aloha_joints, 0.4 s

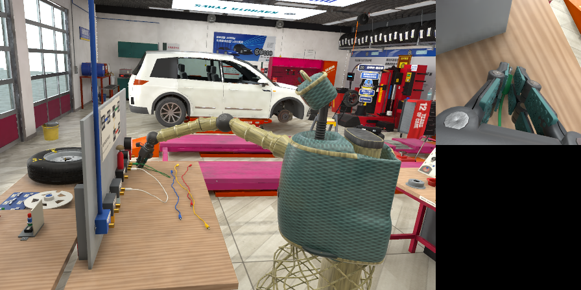R joints 107 33 37 49 115 44 33, 1073 -551 28, 46 -19 -87, -38 -93 0, 12. Torso joints 515. Base. Camera 357 1366 725, 10 -96 -26, -99 -12 6
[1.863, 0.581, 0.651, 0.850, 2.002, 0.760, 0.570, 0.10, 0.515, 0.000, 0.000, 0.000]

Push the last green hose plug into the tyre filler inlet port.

[1.914, 0.622, 0.640, 0.930, 1.980, 0.748, 0.560, 0.00, 0.515, 0.000, 0.000, 0.000]
